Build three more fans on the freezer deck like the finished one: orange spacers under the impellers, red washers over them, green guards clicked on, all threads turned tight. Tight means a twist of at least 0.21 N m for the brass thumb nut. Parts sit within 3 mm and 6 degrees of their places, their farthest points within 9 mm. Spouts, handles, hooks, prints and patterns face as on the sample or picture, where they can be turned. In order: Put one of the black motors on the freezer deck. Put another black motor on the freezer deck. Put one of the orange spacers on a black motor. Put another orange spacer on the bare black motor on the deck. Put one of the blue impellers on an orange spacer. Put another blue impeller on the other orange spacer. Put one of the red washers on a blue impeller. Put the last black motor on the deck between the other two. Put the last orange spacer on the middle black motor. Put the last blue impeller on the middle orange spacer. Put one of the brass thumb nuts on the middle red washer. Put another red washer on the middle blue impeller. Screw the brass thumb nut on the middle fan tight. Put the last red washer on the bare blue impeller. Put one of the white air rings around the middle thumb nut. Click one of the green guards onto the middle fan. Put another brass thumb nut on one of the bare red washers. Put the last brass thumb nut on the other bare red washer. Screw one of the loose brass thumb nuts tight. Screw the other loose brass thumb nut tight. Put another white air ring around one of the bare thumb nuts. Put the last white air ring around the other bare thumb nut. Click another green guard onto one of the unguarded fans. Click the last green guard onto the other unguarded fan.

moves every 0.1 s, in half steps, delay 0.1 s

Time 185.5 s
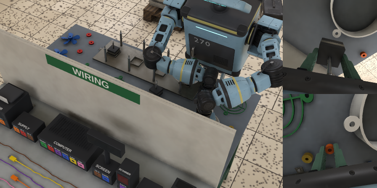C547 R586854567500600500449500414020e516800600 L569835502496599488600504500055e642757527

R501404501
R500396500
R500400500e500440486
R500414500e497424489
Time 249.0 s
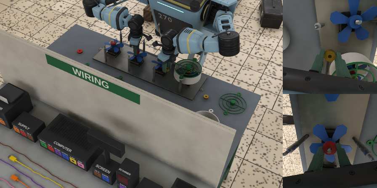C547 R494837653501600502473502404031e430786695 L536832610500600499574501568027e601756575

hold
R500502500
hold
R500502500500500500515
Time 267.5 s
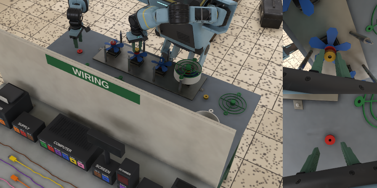C547 R405844681499600499473499404054e424780755 L494834653499600499406499465026e545741610

L500500500500568500500
L500500500500598500500
L500500500500608500500
L500500500500610500500
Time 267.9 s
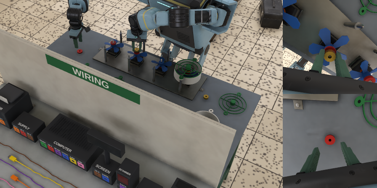C547 R405844681499600499473499404054e424780755 L494834653499600499402500518026e545744608

L500500500500610500500
L500498500500610500500e502516490
L500498500500608500500
L500498500500608500500
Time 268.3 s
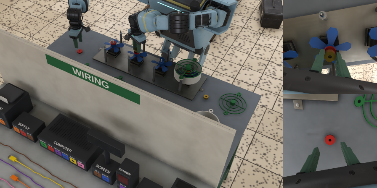C547 R405844681499600499473499404054e424780755 L494834653499600499447501585026e545749605

L500498500500610500500
L500498500500610500500
L500498500500610500500
L500498500500610500500
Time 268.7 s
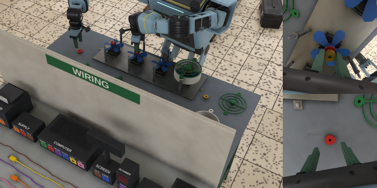C547 R405844681499600499473499404054e424780755 L494834653499600499526501597026e546754602

L500498500500608500500e502510496
L501498499500608500500
L501498499500610500500
L500498500500610500500
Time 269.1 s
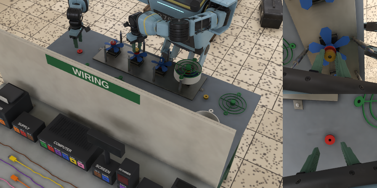C547 R405844681499600499473499404054e424780755 L494834653499600499588501547026e546757601

L500498500499610499500
L500498500500610500500
L500498500500610500500e502506496
L500498500499608501500
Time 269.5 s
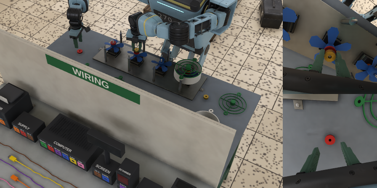C547 R405844681499600499473499404054e424780755 L494834653500600500594500467026e546761600

L500498500499608501500
L499498499500610500500
L499498499500610500500e501504499
L500498500500610500500
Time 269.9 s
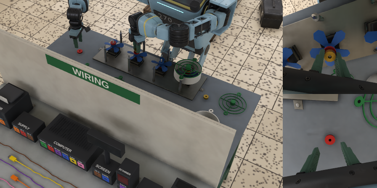C547 R405844681499600499473499404054e424780755 L494834653500600499540499408026e546763599

L500498500500610500500
L500498500500610500500
L500498500500610500500
L500498500500584500500
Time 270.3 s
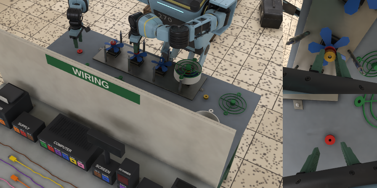C547 R405844681499600499473499404054e424780755 L494834653500600499460499409026e546765599

L500498500500540500500
hold
hold
L500498500500500500510
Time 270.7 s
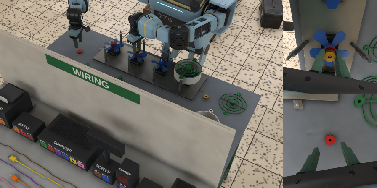C547 R405844681499600499473499404054e424780755 L494834653500600499436499423026e546766599

L500498500500500500507
hold
hold
L500500500500492500500
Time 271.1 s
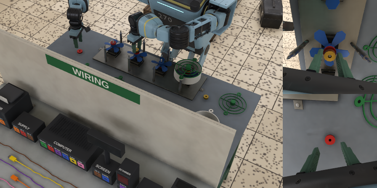C547 R405844681499600499473499404054e424780755 L494834653500600499436499423033e546766599

L500500500500454500500e499490501
L500500500500414500500
L500500500500396500500
L500500500500392500500
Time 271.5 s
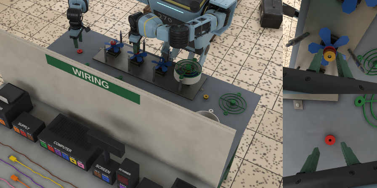C547 R405844681499600499473499404054e424780755 L494834653500600499474499403033e546765599

L501500501500390500500
L500500500500390500500e498486504
L500500500500392500500
L500500500500392500500
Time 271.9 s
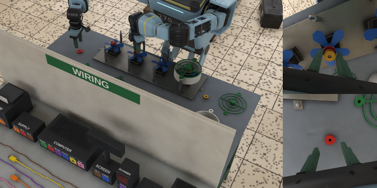C547 R405844681499600499473499404054e424780755 L494834653500600499553499415033e546763599

L500500500500390500500
L500500500500390500500
L500500500500390500500e500488503
L500500500500392500500
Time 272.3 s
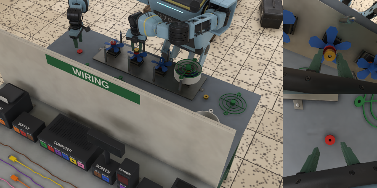C547 R405844681499600499473499404054e424780755 L494834653500600499598500481033e546761600

L500500500500392500500
L500500500500390500500e500482506
L500500500500390500500
L500500500500392500500
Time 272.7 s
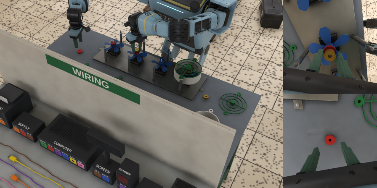C547 R405844681499600499473499404054e424780755 L494834653500600499580501559033e546758601

L500502500500392500500
L500500500500390500500
L501500501500390500500e500476508
L501500501500392500500
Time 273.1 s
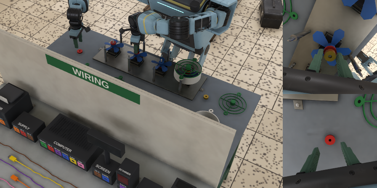C547 R405844681499600499473499404054e424780755 L494834653500600500511500599033e546755602

L500498500499392501500
L500500500500390500500
L500500500500390500500
L500500500499392499500
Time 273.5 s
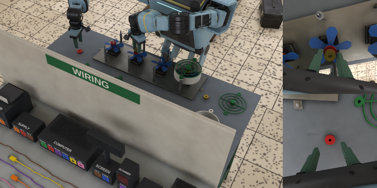C547 R405844681499600499473499404054e424780755 L494834653499600499435500576033e546750604

L500500500500392500500
L500500500500390500500e500474514
L501500499500390500500
L500500500500398500500
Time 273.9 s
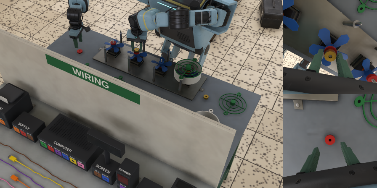C547 R405844681499600499473499404054e424780755 L494834653500600499400500504033e545746607

L500502500500438500500
L500500500500478500500
hold
L500500500500500500483
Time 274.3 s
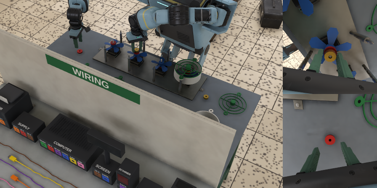C547 R405844681499600499473499404054e424780755 L494834653500600499406499466033e545742609

hold
L500500500
hold
L500500500500508500500
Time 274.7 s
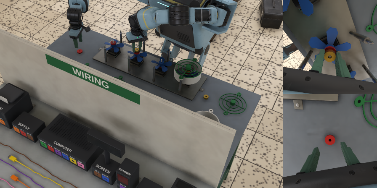C547 R405844681499600499473499404054e424780755 L494834653499600499406499466026e545742609

L500500500500546500500
L500500500500586500500
L500500500500606500500
L500500500500610500500
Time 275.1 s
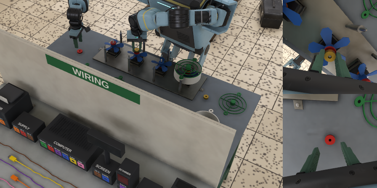C547 R405844681499600499473499404054e424780755 L494834653499600499400500509026e545745607

L500500500500610500500e500522489
L500498500500608500500
L500498500500608500500
L500498500500608500500
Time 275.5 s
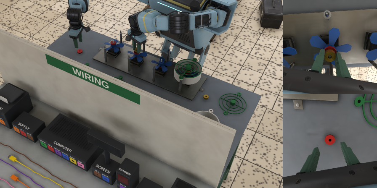C547 R404844681499600499473499404054e424780755 L494834653499600499438500579026e545750604

L500498500500610500500
L500498500500610500500e500514494
L500498500500610500500
L500498500500608500500
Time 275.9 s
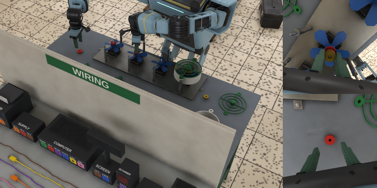C547 R405844681499600499473499404054e424780755 L494834653500600499516501599026e546754602

L500498500500608500500
L500498500500610500500
L501498499500610500500e502508496
L501498499500608500500
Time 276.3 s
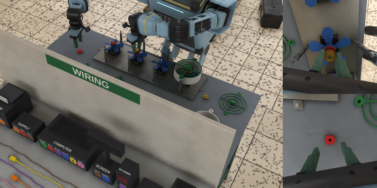C547 R405844681499600499473499404054e424780755 L494834653500600499583501555026e546758601

L500498500500608500500
L500498500500610500500
L500498500500610500500
L500498500499610501500e500504500
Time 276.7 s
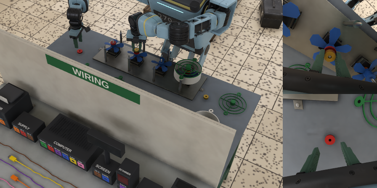C547 R405844681499600499473499404054e424780755 L494834653500600500597500477026e546761600

L500498500499610501500
L500498500500610500500
L500498500500608500500
L500498500500608500500
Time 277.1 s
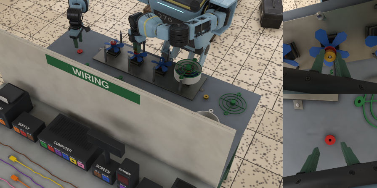C547 R405844681499600499473499404054e424780755 L494834653500600499549499413026e546763600

L500498500500610500500
L500498500500610500500e500502500
L500498500500610500500
L500498500500602500500
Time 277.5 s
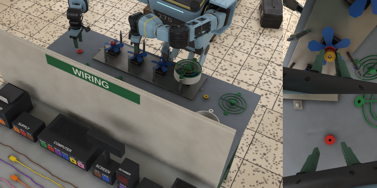C547 R405844681499600499473499404054e424780755 L494835653500600499470499405026e546765599

L500498500500562500500
L500498500500522500500
hold
hold
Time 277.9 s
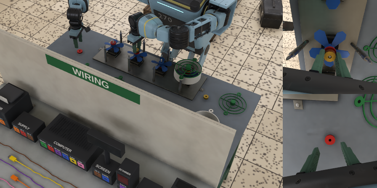C547 R405844681499600499473499404054e424780755 L494835653500600499436499423026e546766599

L500498500500500500510
L500498500500500500508
hold
L500500500
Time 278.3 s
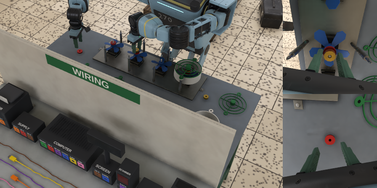C547 R405844681499600499473499404054e424780755 L494834653500600499436499423034e546766599

L500500500500492500500
L500500500500454500500
L500500500500414500500
L500500500500396500500e498486504
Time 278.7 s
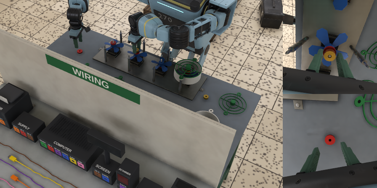C547 R405844681499600499473499404054e424780755 L494834653500600499456499410034e546766599

L500500500500392500500
L500500500500392500500
L500502500500392500500
L500500500500392500500
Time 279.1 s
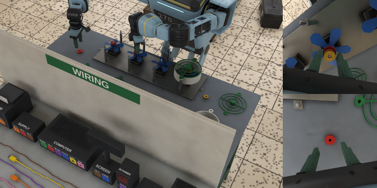C547 R405844681499600499473499404054e424780755 L494834653500600499534499406034e546764599

L500500500500392500500
L500500500500392500500e498484504
L500500500500392500500
L500500500500392500500
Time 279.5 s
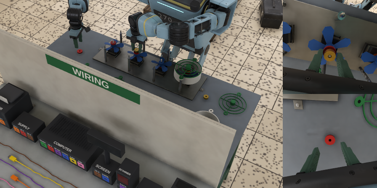C547 R405844681499600499473499404054e424780755 L494834653500600499592500461034e546762600

L500498500500392500500
L500500500500392500500
L500500500500392500500
L500500500500392500500e498480507
